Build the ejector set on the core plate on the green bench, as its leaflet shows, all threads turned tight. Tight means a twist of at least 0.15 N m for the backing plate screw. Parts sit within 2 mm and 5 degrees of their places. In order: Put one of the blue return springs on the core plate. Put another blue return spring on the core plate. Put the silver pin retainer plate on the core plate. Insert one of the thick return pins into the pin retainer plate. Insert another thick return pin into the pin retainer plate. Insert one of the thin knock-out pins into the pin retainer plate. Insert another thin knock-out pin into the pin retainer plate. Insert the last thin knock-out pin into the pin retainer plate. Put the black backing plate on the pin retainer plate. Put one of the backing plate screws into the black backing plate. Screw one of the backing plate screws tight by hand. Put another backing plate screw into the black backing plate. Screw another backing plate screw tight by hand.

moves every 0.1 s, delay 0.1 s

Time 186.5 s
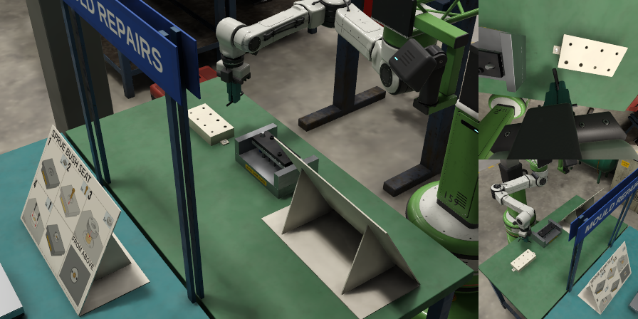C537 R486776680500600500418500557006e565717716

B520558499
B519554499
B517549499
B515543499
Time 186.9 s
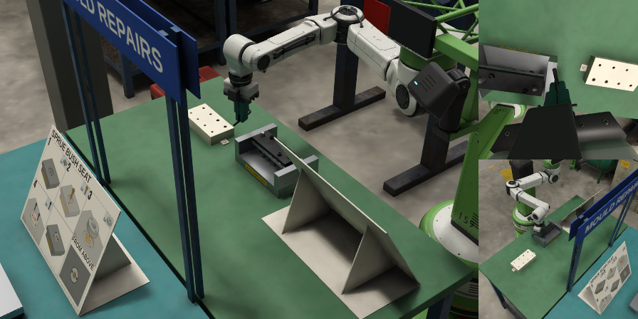C537 R492776654500600500418500558006e570717689

B513538499
B511532500
B508524500
B506517499
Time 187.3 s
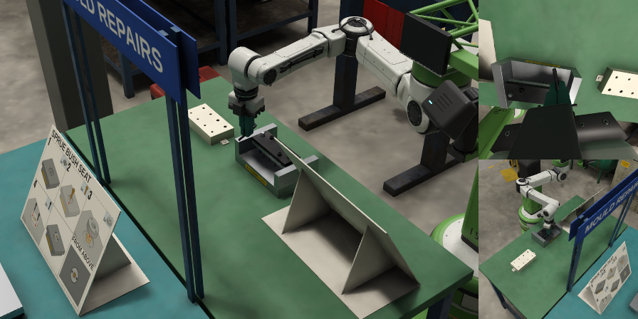C537 R495776636500600500418500558006e574717672

B504510500
hold
hold
hold
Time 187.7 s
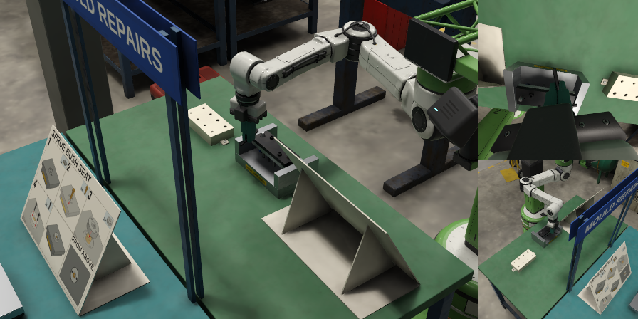C537 R496776631500600500418500558006e575717666

hold
hold
R503500503497506496500
R506500506493514491500
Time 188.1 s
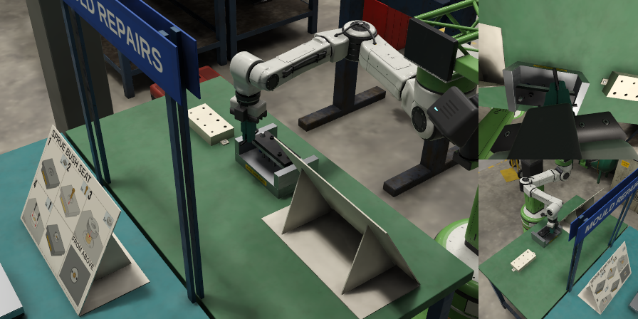C537 R496776631500600500418500558006e575717666

R508501508488520487500
R509501509485524486500
R509500509483525486500e504509502
R508499509481526488500
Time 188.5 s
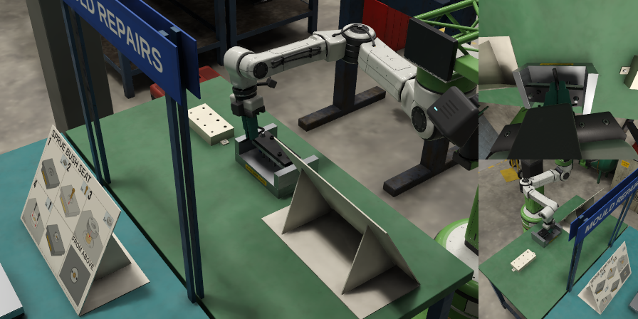C537 R499777635514597482439523576006e575720667

R507499509480526490500
R506498509479526491500
R505498509479526493500e522518508
R504498510478526496500e528519509
